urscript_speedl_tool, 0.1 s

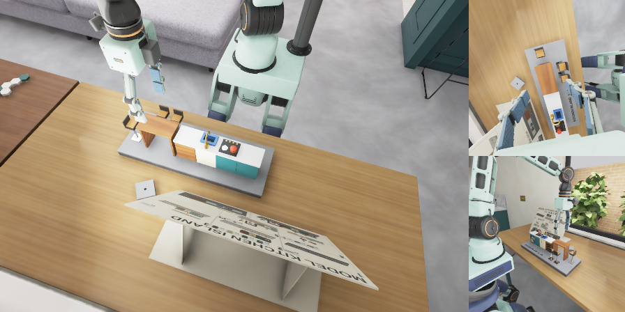R -178 462 437, 1 100 1, 29 -1 96, 89. Base. Camera 679, 5 85 53, 100 -6 0

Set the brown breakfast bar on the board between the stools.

speedl(in_tool([-0.001, 0.007, -0.139, 0.00, 0.00, 0.00]), a=5)
rq_move(91)
set_base([0.000, 0.000, 0.00])
